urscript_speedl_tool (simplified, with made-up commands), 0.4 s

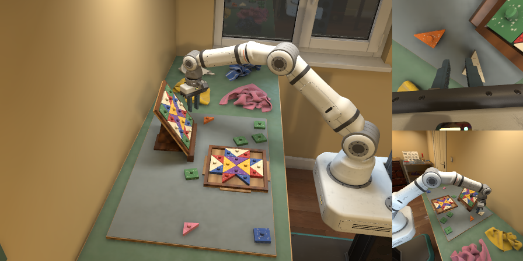R 1 839 1350, 1 100 0, -78 1 -62, 26. Base. Camera 925, 1 58 81, 100 -2 0

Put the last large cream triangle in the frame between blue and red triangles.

speedl(in_tool([-0.101, 0.079, 0.044, 0.01, -0.01, 0.03]), a=5)
rq_move(196)
set_base([0.000, 0.000, 0.000])
